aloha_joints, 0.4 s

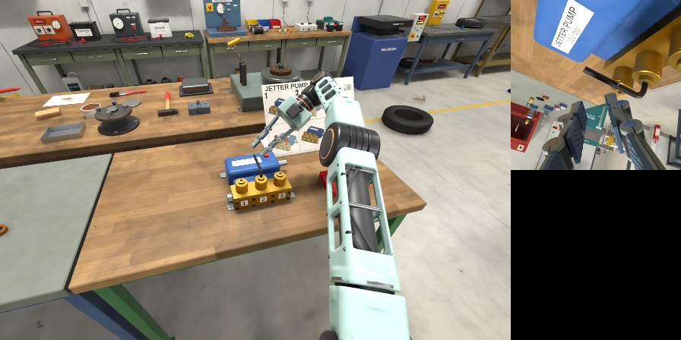R joints 12 68 12 29 36 112 30, 617 94 1056, -36 72 -59, -58 -67 -47, 26. Torso joints 341. Base. Camera 5 132 1486, 76 -2 -65, -3 -100 0
[0.207, 1.180, 0.208, 0.499, 0.633, 1.958, 0.516, 0.19, 0.341, 0.000, 0.000, 0.000]

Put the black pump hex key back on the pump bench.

[0.362, 1.267, 0.378, 0.627, 0.764, 1.915, 0.031, 0.19, 0.341, 0.000, 0.000, 0.000]
